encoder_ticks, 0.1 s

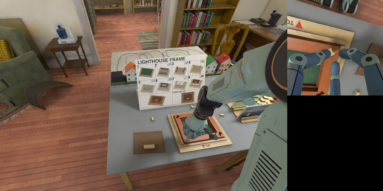R joints 17 11 129 11 42 -100, 296 -73 73, -13 13 -98, 27 96 9, 20, tips 0 -18 146, 15 9 147, -15 9 146. Torso joints 260. Base. Camera 53 197 659, 69 -11 -72, -17 -99 0
2241,2175,3515,2175,2523,905,20,0,-18,146,15,9,147,-15,9,146,260,0,0,2048

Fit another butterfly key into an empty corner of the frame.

2219,2173,3501,2168,2529,940,25,0,-22,146,19,11,147,-19,11,146,260,0,0,2048
